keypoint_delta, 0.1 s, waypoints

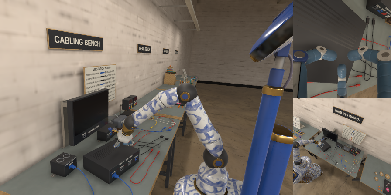R -128 557 1012, -27 79 55, 61 -30 73, 24, tips 0 -20 133, 17 10 133, -17 10 133. Base. Camera 702, 1 24 97, 100 -6 0

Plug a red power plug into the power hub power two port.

R541500529524504511543502503t500500500i501500500m499501500 B500500500
